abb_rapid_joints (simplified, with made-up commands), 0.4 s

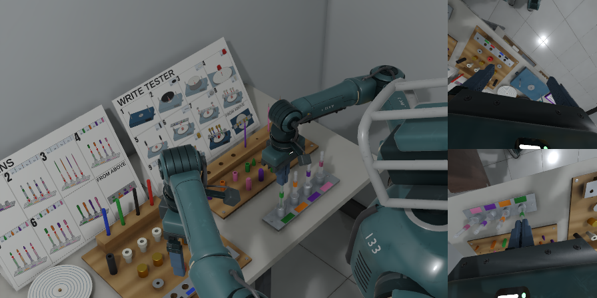R joints 69 75 -67 124 -93 95 -102, 360 -314 990, 1 0 -100, 50 87 0, 2. L joints 126 27 -102 87 -58 97 -122, 452 110 1203, 0 0 -100, 0 100 0, 110. Torso joints 425. Base. Camera 144 819 2134, 23 -71 -67, -96 -27 -4
T_ROB_R: MoveAbsJ [68.6,74.9,-66.5,124.4,-93.4,95.3,-101.9], v10, fine, tool0;
T_ROB_R: g_MoveTo 2.0;
T_ROB_L: MoveAbsJ [126.4,27.2,-102.5,87.1,-58.2,96.7,-121.8], v10, fine, tool0;
T_ROB_L: g_MoveTo 110.0;
Set_torso [424.8];
Set_base [0.0,0.0,0.0];

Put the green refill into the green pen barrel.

T_ROB_R: MoveAbsJ [68.5,74.9,-66.6,124.3,-93.3,95.1,-102.1], v10, fine, tool0;
T_ROB_R: g_MoveTo 22.0;
